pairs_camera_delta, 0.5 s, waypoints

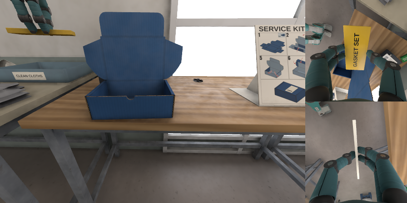R 515 25 113, 0 86 51, 33 -48 81, 0, tips 0 -7 144, 12 9 146, -12 10 146. L -269 -184 288, 1 90 43, -37 -40 84, 51, tips 0 34 145, 12 -34 147, -12 -34 147. Base. Head -1 26. Camera 197, 0 -90 -44

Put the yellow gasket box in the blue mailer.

R: position x=+1 y=+0 z=+0 rotation rx=+0.1 ry=+0.0 rz=+0.1 thumb thumb_x=+0 thumb_y=+12 thumb_z=-6 index index_x=+0 index_y=-11 index_z=-5 middle middle_x=+0 middle_y=-10 middle_z=-5 | L: position x=+1 y=+0 z=-1 rotation rx=+0.0 ry=+0.0 rz=+0.1 grip=-15 thumb thumb_x=+0 thumb_y=-6 thumb_z=-1 index index_x=+0 index_y=+6 index_z=-1 middle middle_x=+0 middle_y=+5 middle_z=-1 | base forward=-1 left=+27 turn_left=+1.2
